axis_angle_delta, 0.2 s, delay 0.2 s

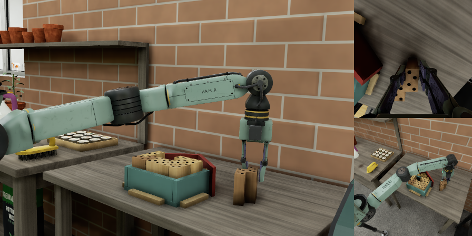R 829 -309 73, 0 0 -100, 54 -84 0, 31. Base. Camera -19 -880 360, 69 71 -14, 72 -69 3

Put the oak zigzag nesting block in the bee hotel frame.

position: 0.0 0.0 0.0; rotation: -0.52 0.35 0.78 0.1; gripper: 1.8
base: 0.0 0.0 0.0
